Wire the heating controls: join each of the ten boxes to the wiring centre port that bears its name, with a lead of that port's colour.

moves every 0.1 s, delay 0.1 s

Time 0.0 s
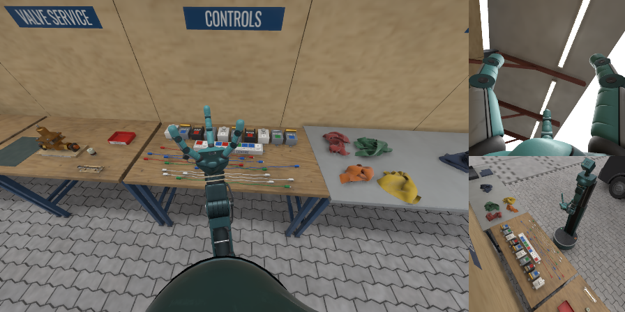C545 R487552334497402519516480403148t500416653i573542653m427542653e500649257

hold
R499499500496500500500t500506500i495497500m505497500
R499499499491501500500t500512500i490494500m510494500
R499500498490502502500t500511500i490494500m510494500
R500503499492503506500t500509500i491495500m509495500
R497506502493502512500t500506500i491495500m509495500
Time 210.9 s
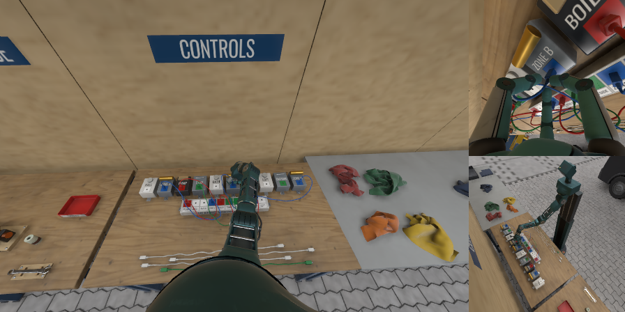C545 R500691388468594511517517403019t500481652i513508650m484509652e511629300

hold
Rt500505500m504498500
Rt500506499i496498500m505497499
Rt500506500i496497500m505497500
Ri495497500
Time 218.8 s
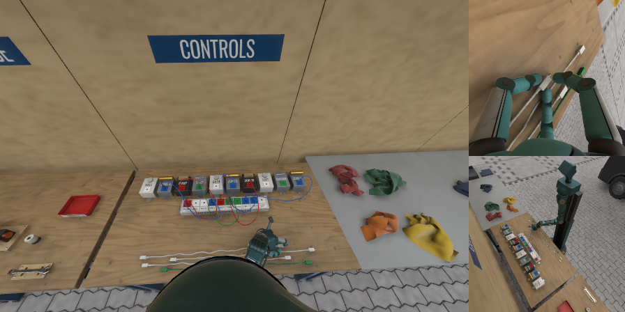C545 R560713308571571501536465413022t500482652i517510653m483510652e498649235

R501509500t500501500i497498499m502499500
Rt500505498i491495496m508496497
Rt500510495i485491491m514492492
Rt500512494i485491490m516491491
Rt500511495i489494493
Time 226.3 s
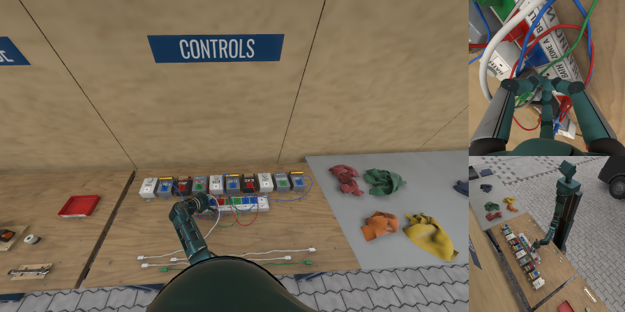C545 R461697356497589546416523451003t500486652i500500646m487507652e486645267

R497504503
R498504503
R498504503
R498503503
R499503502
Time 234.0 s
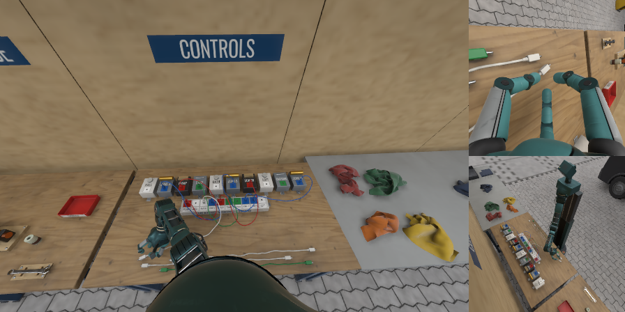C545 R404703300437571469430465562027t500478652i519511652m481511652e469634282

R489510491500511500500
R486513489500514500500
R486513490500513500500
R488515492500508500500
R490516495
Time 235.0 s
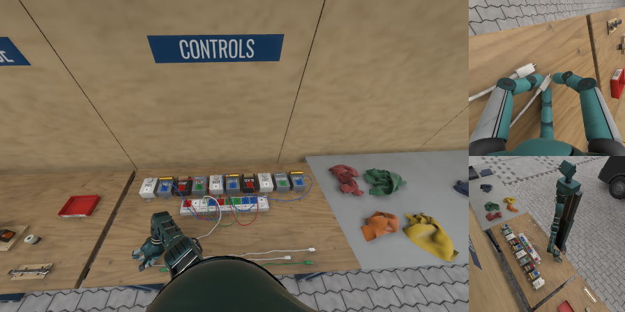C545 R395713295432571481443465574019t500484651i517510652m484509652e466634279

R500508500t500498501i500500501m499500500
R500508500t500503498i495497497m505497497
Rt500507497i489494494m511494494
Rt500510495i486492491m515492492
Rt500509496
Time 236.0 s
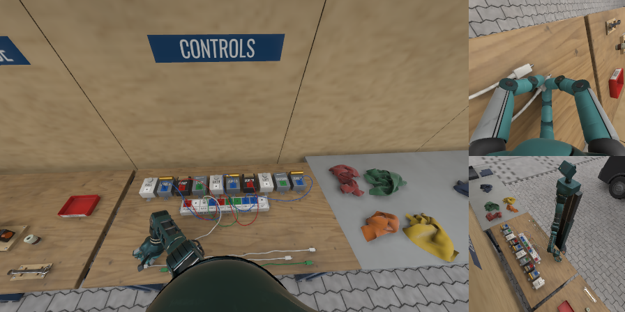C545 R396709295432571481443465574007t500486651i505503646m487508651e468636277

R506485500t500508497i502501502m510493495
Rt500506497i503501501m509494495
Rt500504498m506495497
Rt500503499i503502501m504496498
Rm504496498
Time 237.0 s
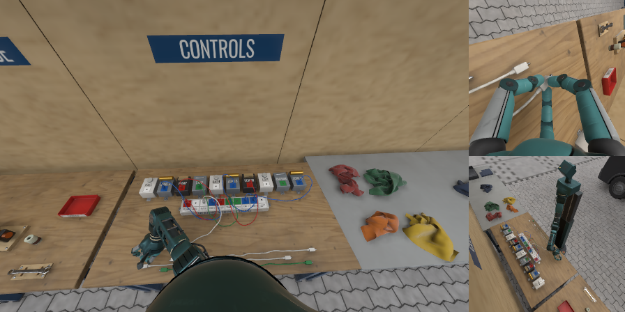C545 R398702296431571482443463573010t500486651i508505649m486508651e472639274

R515469513513497505500m509493496
R519466515519496506500t500508496i497498499m510493495
R522465518523496507500t500510495i496497498m513491493
R525466521526496506500t500512493i494496496m515490490
R529468525528496504500t500514493i492496495m518488489
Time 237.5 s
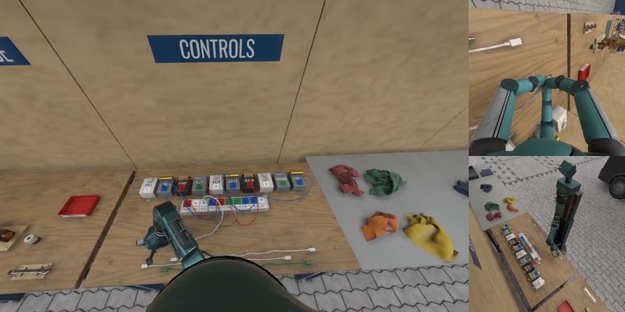C545 R407686304425566498444438555007t500486652i505503647m486508652e482645267

R534472529529495500500t500516491i491495494m520487487
R540475532529495496500t500517490i490495493m522486485
R544480534528495490500i492495494m521486485
R547485536525495486500m521486485
R548490537522495481500i493496495m521486485
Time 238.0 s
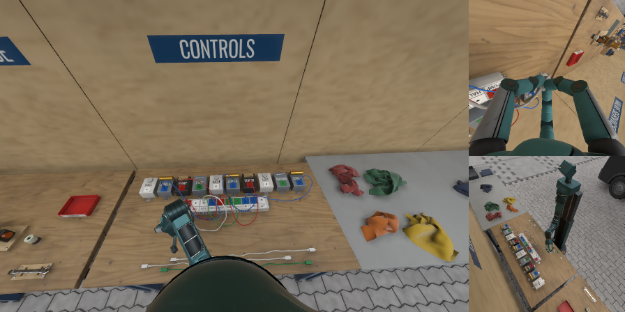C545 R426673320429566524436425514005t500487651i503502645m487508651e491648259

R548492539519496478500t500518490i493496496m521485485
R548492540517497476500i494496496m521485485
R548492540514497474500m521485485
R547493540512497473500m521485485
R546494541512498472500m521485485
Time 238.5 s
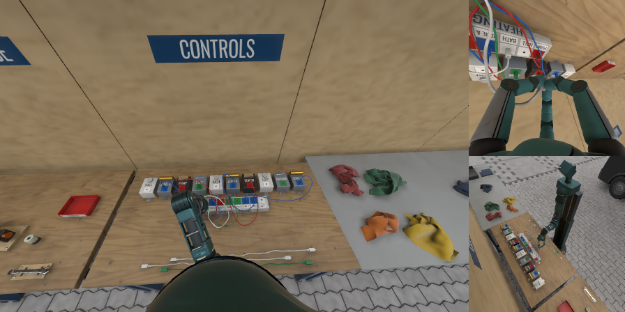C545 R452669340455579541411455490004t500487651i503501645m487508651e491647263

R544499543511498471500i494497497m521484485
R542504544509497471500m521484485
R535514546508496472500m521484485
R528525546507495474500m521484485
R517534542505496480500t499518489m521484484
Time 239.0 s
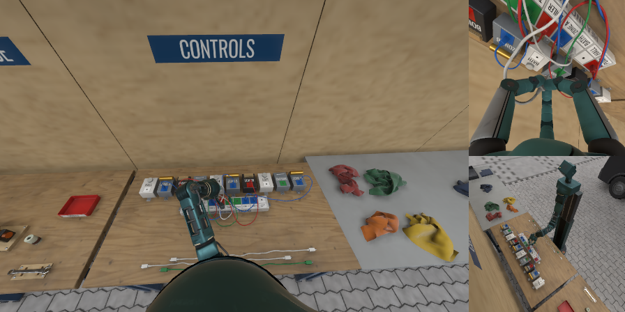C545 R474672363492584553402503480004t500487651i503501645m487508651e489645271

R507538536503497487500t499518489i495497497m521484484
R499537528t499518489m521483484
R496531521501499498500t500518490i490494493m523487485
R496521514
R498512507
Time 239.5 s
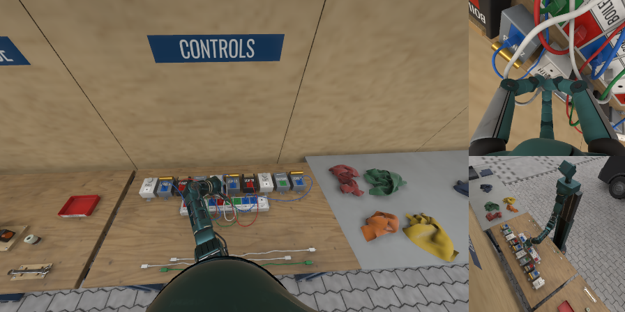C545 R477689378504583556405520477004t500487651i502501645m487508651e485640280

R499505503t500516491i492495494m521488486
Rt500512494i497498498m516491491
hold
hold
hold
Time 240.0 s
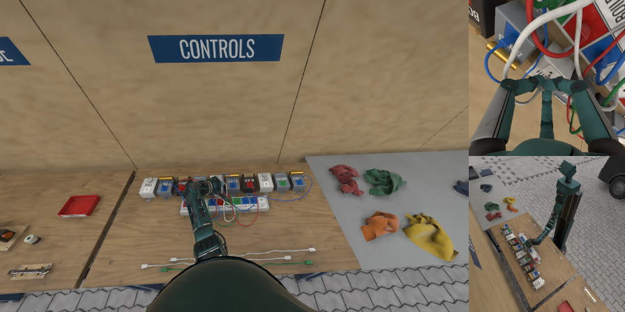C545 R476691379504583556405520477005t500486652i503501645m487508652e484639283

hold
hold
R499504502500495496500
R498507504501490493500
R497508506501492494500
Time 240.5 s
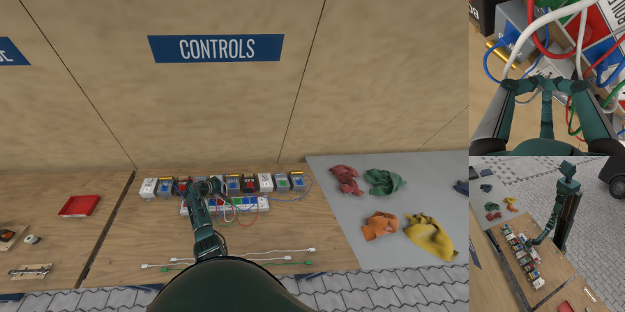C545 R476692380504582557407523473005t500486652i503501645m487508652e484639283

R497507505
R497506506
R497505506
R498504506
R498503504
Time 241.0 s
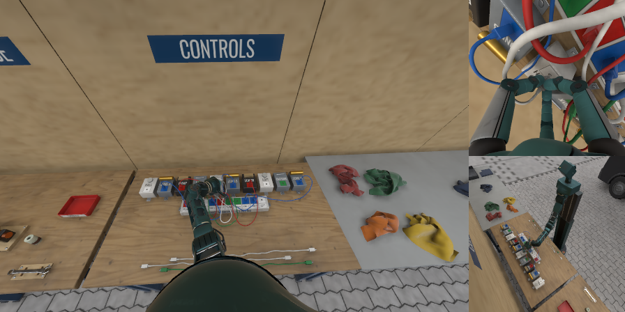C545 R475695382504582557409527469005t500486652i503501645m487508652e483637285

R499503503
R499503501
R500504500
R500506500500499500500t500515492i494497497m519489488
R500506500t500516491i492496495m521488486
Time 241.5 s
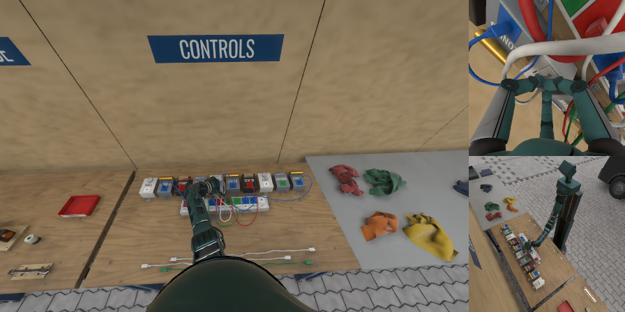C545 R474696384504582558409527469005t500486652i502501645m487508652e482636287

Rt500518490i490494494m523486485
hold
hold
R500505500495500500500t500525484i483490486m531482475
R500506500491500501500t500527483i481489484m533481473
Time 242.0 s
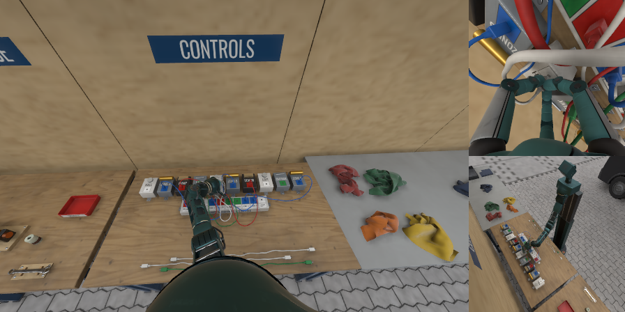C545 R474696384504582558409527468004t500487652i502501645m487508652e482636287

R501507501490500501500t500527482
R501509500491500501500i481489484m533481473
R500510499
R500511499
R501512499
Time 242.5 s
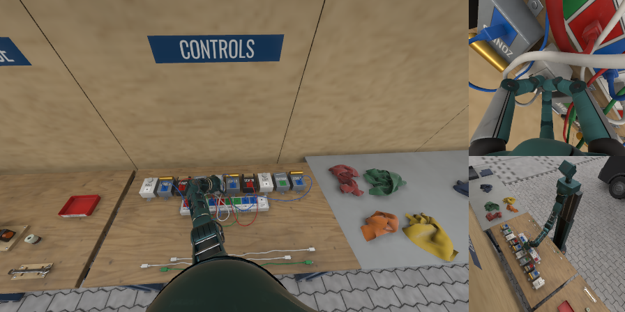C545 R474697384503588548409522465003t500487651i501501645m487507651e481633292

R500512500
hold
R500512500
hold
hold
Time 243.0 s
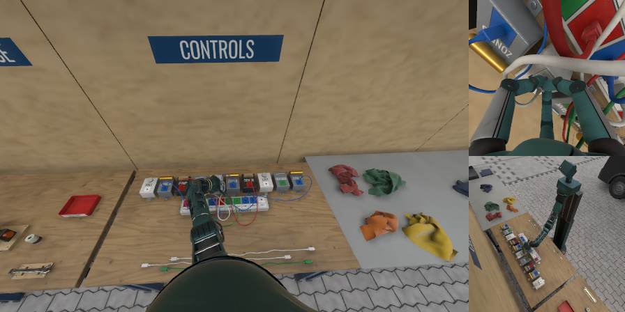C545 R474698384503587549409522466003t500487651i501501645m487507651e481633293

R500507500499500500500
R500503500500500500500t500526483
R500501500t500519489i489494492m525485482
R500500500t500504497i504503502m509495495
R500499500t500493501i516509507m496502501
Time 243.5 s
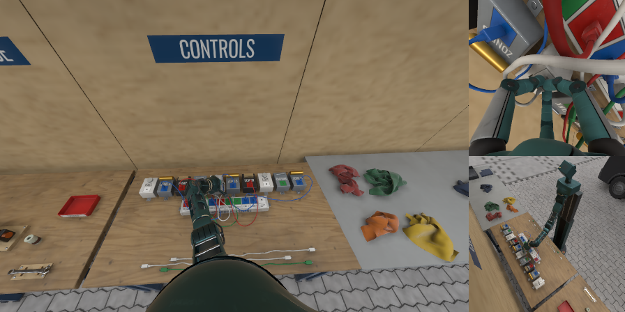C545 R474698383503587549409522466003t500487651i501501645m487507651e482634290

R500498500t500491501i519511508m494504501
R500496500t500492501i519511507m493504501
R500495500t500494501i513508504
R500491498i508505502m499501500
R500485496
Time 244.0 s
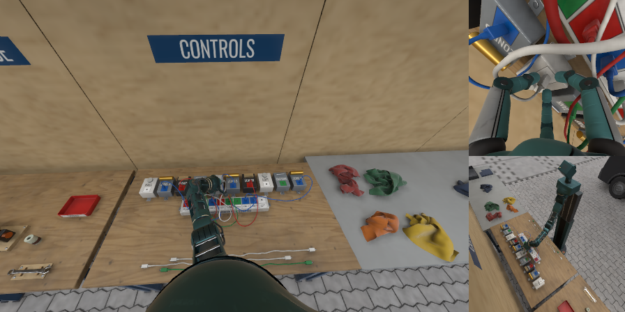C545 R474696383503587548409522466032t500477653i523513654m480511653e482634290

R500477494t500503499i495497498m504498499
R499471492t500508497i487492495m509495496
R499466491t500512495i481489491m514492493
R498467488500501501500t500511496i484491493m512493494
R495472479499503504500t500495502i505503502m493504503
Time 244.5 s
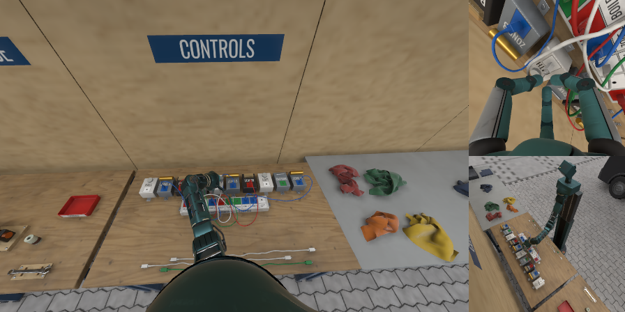C545 R474682379503587549409522466009t500486649i511506648m491505648e483637285

R490479467497505509500t500491504i510506506
R486485455495509519500i510506505
R484491448494513527500
R484497446492516532500
R485503447490516533500
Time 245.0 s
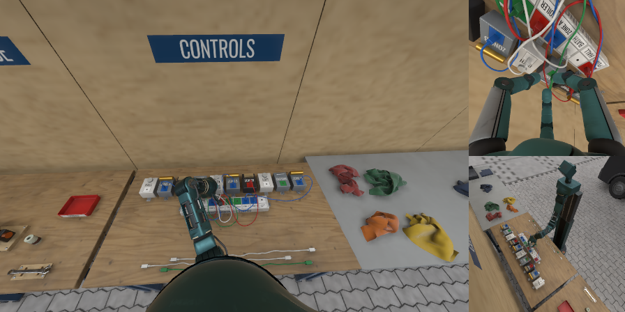C545 R468674359484588544402492479026t500479652i518510652m482511652e487643275

R485508448488516533500
R484512448487516533500
R484515448486516532500
R484516448484517531500
R483518448481517528500
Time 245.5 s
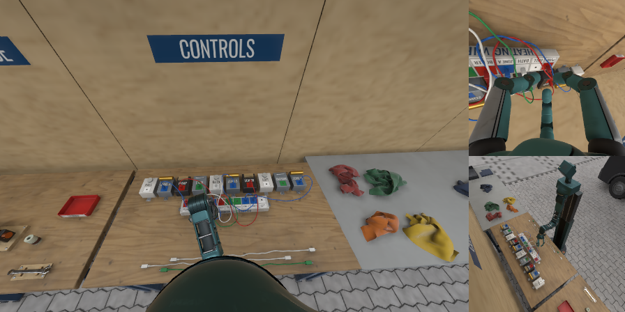C545 R459678332447577536421440512026t500478653i518511652m481511652e496649259

R483519450478518526500
R482521453475517523500
R482524455472516520500
R481529457469514515500
R480534460468512511500
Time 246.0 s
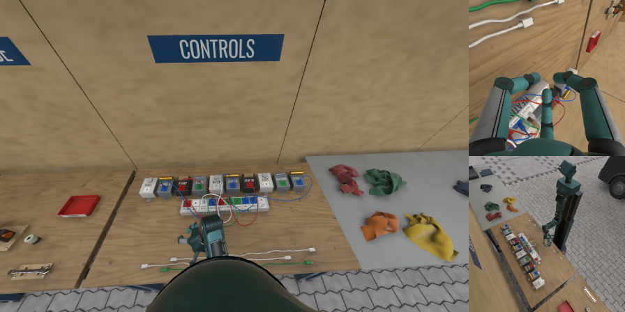C545 R449688307428565526459431559026t500478653i518511652m481511652e502650242

R480534467472506505500
R483531474479500500500
R489522484487497498500
R494513492493497498500
R498505497497498499500
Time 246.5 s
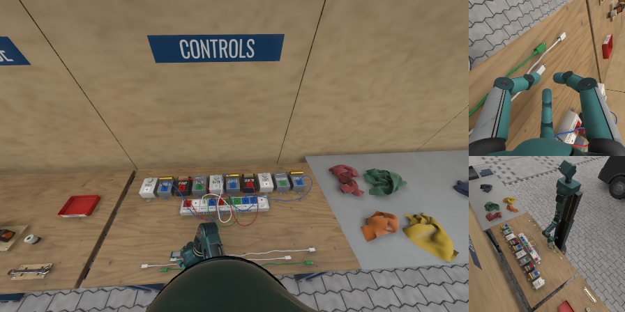C545 R441702293426567505466457583026t500478653i518511652m481511652e502650243

hold
hold
hold
R490509503497496497500
R481519505494492495500
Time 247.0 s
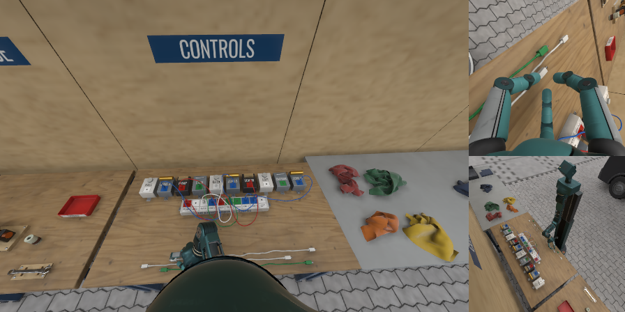C545 R441703292427568503464458584026t500478653i518511652m481511652e502650244

R481522504495493496500
R487519501
R493514499
R496509499t500503500i498499500m502499500
R498506500t500503501i496498500m504498500
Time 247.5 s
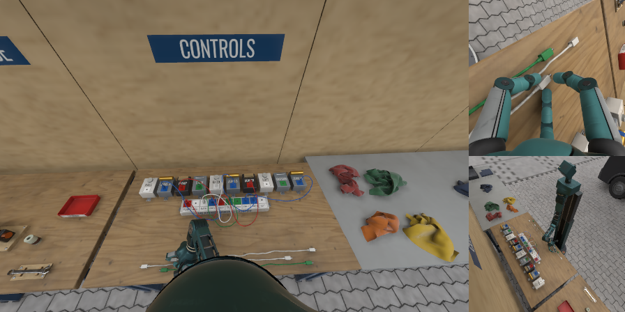C545 R434712293430571493456465583025t500481651i518511652m481511652e496649254

R497506501t500502501
R496508503t500501501i496498500m504498500
R497509503i496498498m503498498
R498509503t500504499i490494495m509495496
Rt500509496i486492491m515491492
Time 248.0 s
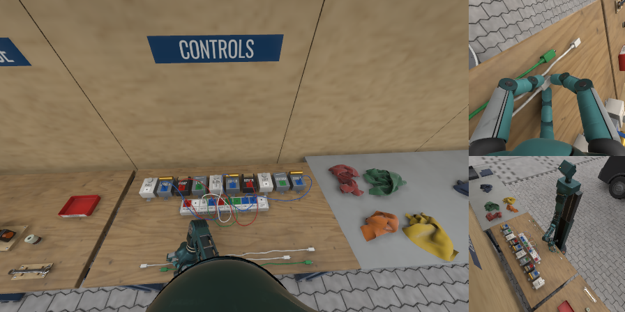C545 R433713293430571492456465583014t500486650i513507652m485509652e495649256

Rt500509496i487493492m516491491
R497507504i492496496m515491492
R497500504
R498491504
R502480503502502501500
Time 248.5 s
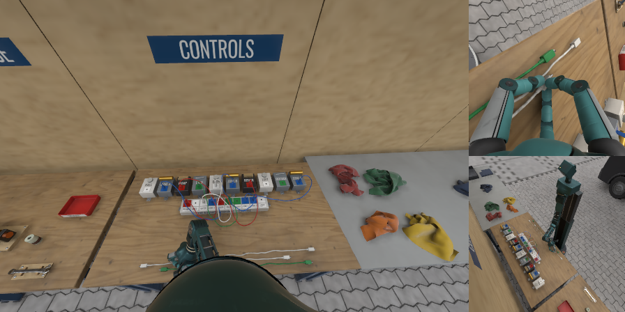C545 R433712293430571493456465583006t500487650i504502647m486508651e495649256

R506472501503502503500t500508497i498499498m513493493
R507479498t500506498i501500500m510494495
R504490498501501501500
R501499500
hold
